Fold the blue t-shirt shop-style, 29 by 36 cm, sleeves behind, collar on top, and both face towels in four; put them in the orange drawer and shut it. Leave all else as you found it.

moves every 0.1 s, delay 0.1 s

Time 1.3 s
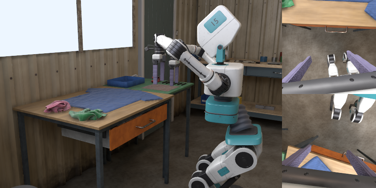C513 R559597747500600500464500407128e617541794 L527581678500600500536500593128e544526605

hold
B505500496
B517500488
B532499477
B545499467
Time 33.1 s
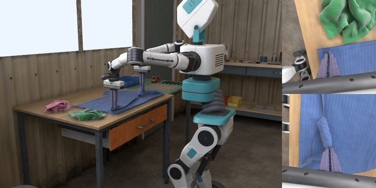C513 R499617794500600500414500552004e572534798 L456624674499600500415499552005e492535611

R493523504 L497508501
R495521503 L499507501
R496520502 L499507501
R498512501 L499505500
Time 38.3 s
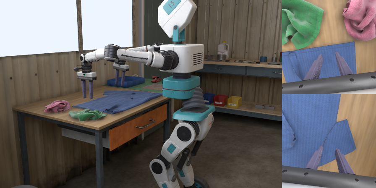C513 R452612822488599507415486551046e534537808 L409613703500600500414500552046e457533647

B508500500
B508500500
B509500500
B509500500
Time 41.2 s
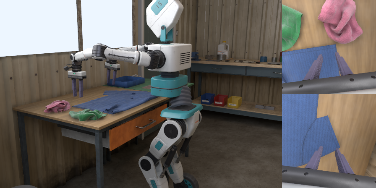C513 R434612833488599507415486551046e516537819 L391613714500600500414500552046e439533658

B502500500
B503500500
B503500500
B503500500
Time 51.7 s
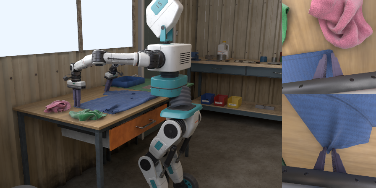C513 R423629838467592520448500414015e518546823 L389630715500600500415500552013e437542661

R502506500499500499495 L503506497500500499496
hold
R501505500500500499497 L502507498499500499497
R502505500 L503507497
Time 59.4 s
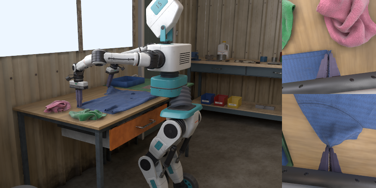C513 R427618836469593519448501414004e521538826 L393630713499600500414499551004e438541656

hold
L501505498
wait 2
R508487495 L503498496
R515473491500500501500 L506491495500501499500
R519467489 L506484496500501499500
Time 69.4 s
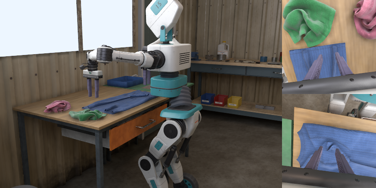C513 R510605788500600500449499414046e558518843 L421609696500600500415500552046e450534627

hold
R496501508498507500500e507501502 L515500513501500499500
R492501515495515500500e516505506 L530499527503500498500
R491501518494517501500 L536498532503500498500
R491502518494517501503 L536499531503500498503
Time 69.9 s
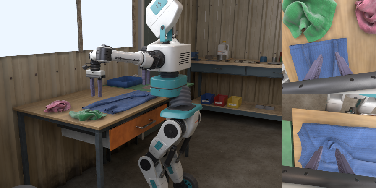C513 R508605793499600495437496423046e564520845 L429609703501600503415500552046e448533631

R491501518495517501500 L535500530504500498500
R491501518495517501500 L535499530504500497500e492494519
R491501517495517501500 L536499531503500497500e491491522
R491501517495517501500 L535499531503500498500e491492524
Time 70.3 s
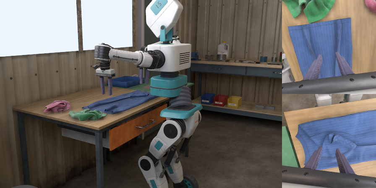C513 R504606800495599487419489442049e571525847 L445608717504600507414500552049e444530639

R491501518494517501500 L535499531504500498500e492494524
R491501518494517501500 L535499530504500497500e493494526
R491502518495517501500 L535499530504500497500
R491502517495516501500 L535499531504500498500
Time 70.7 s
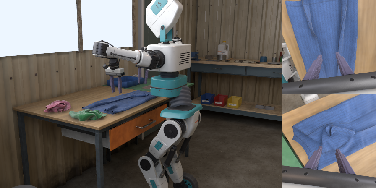C513 R500607808490597480407484467049e576528848 L460608731508599512414500552049e441527652

R493502515493515500500 L534500529504500497500
R496502514491514499500 L533501528505500496500
R497503513490513498500 L533502527506500496500
R496503513490513498500e506504501 L533501527506500497500e499499529
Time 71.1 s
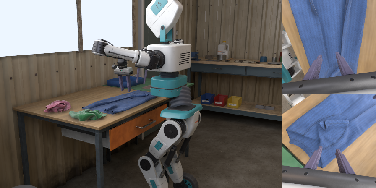C513 R497608815486595471402482491049e580532849 L476608743512598518414501552049e439527665

R496503513490513498500 L533501526505500497500e500498530
R497503513490512499500 L533502526505500497500e501500531
R497504513490513499500 L533502527506500497500e502502531
R496503514491513498500 L533501527506500497500e503503531
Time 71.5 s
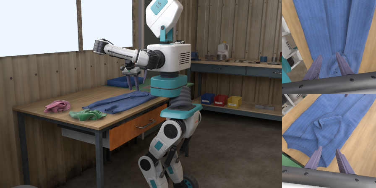C513 R496609821481590460402485513049e583535849 L490609755516595526414500552049e439527679

R497503514491513498500 L533501527506500496500e505504531
R497503513490513498500 L532502527506500496500
R497504513490513498500 L533501527505501497500
R496503513490513498500 L533501527505501497500
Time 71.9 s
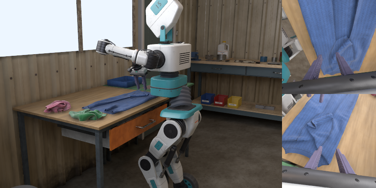C513 R494610827475584451406492534049e584538850 L505610767520592533414500552049e442529694

R497503513490513499500 L533501527506500497500
R497504512491512499500 L532502527505500497500
R498505509493507500500 L529505529504500497500e515509532
R500506505496502501500 L526508532504500498500e517509532
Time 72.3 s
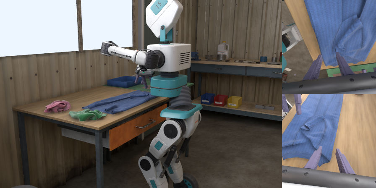C513 R493612832467577445414500551049e585540850 L520611779524589539415500552049e448532708

R501507502497500502500 L525510533503500498500e518513531
R501507501498500502500 L525510532503500498500e521513530
R502507502498500502500 L525510532503500499500
R501506502497500502500 L524509533503500499500
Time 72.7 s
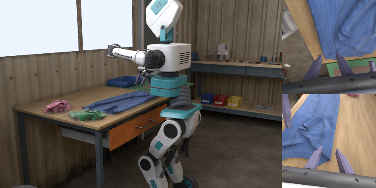C513 R493615833465573441414500551049e585543850 L531615794527586543415500552049e457537722

R501507502497500502500 L524509533503500498500
R501507501497500501500 L523509530503500498500
R501504501 L514506518
L504502506
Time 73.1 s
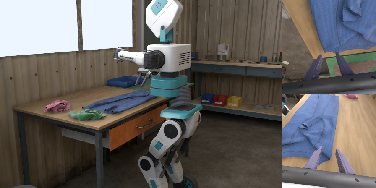C513 R494618834463569438414501552049e584545850 L541619807529584546415501552049e466543731

hold
L499499500
R500502500 L500500500
R501506499 L500504501
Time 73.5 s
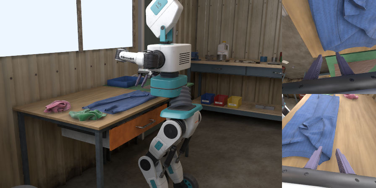C513 R494618834463570438414501552049e584545850 L542619808529584546415500552049e466543731

R502510498500500501500 L499509501
R502512498 L499511501
R501512498 L499511501501499500500
R501512497 L500511501
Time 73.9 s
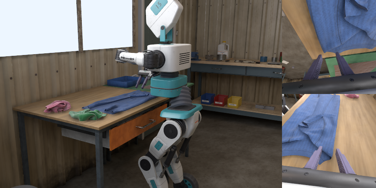C513 R495622833463569438414500552049e584546850 L541623808529584546415500552049e466546731

R502511498 L500510501
R501507499 L500506501
hold
hold
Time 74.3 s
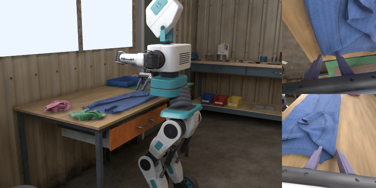C513 R495626833463569438414500552049e584548850 L541626809528584547414500551049e467548731

hold
L500501500
R500501500 L500502500
R500502500 L500504500
R500502500 L500504500
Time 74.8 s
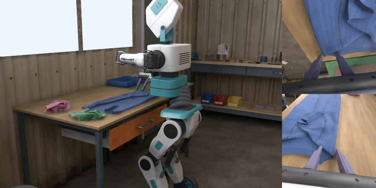C513 R495626833463569438414500552049e584548850 L541627809528583547414500551049e467548731

L500504500
R500502500 L500504500
L500504500
R500502500 L500505499
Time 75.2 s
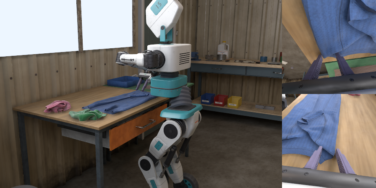C513 R495627833463569438414500552049e583548850 L541628809528583547414500551049e467549731

R500503500 L500505499499500501500
R500503500
R501504500
hold
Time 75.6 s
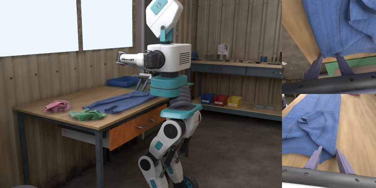C513 R495628832463569438414500552049e583548850 L541628809527584548414499551049e467549732

R501504500501501500497 L499505500499501500497
hold
R502504499501500499493 L498505500499500499493
L498504501
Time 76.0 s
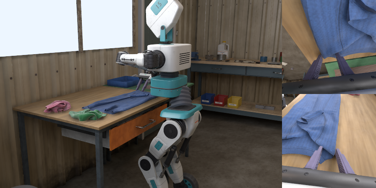C513 R495628832462569439415500552042e584548850 L541628809528584548415499552049e467549731

R501505500500500500495 L497504501499500500489
R502504499
R502504500501500500496 L499505500498500500495
R502504499
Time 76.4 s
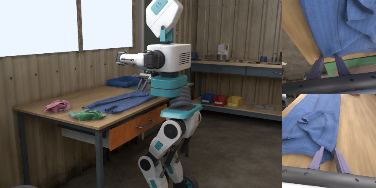C513 R496628832463569438415500552034e584548850 L540628809527583548415498552033e467549731

R502504500501500500496 L499505500499500499496
R502504500 L498505500
R502504500501500500496 L499505500499500500496
L498505500
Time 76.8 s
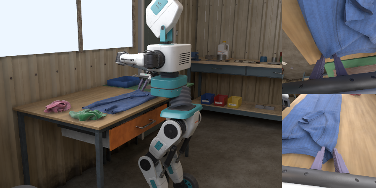C513 R496628831463569438414500552026e585548850 L540628810528583548414499552026e467549731

R502505500500500500496 L499506500498500500496
hold
R502504500501500500496 L499505499499500499496
R503505500 L499505500
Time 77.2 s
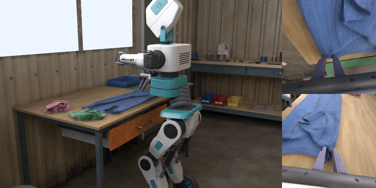C513 R497628831463569438414500552018e586548850 L539628810527584547414499552018e466549731

R502505500501500500495 L499506500499500500495
R503505500
R502505500501500499496 L499505499498500500496
L499505500
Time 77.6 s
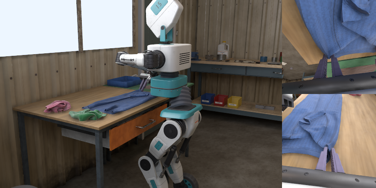C513 R497628831462569438414500552010e586548850 L539628810527583548414498552010e466549731

R502505501501500500495 L499505500499500500495
R502505500500500500495 L499505500499500500495
R502505501
R502505501501500499500
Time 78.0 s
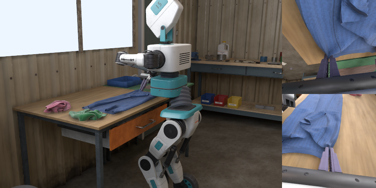C513 R498628830462569438414500552005e587548850 L538628811527584548414499552005e466549731

L500506499
R501505501501500499490 L500506499499500500490
hold
hold
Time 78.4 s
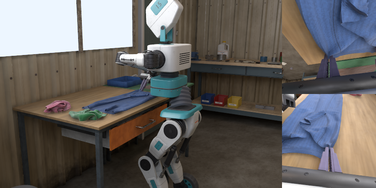C513 R498628830463569438414500552005e587548850 L538628811527583548414499552005e466549731

hold
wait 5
R501497501 L499498499499500499500
R501489501501501499500 L499490499
R499483501501501499500 L500483499500501499500
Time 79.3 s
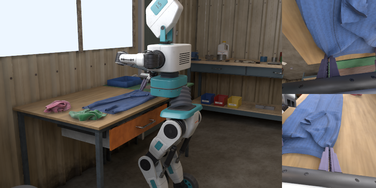C513 R498626831463570439415500552004e588547850 L538627810528584547414500551004e466548730

R499480501502500499500 L501480498500501499500
R498475501503500498500 L500475498502500497500
R498470500503500498500 L499469498505500496500
R498467500504500498500 L498467497506500496500
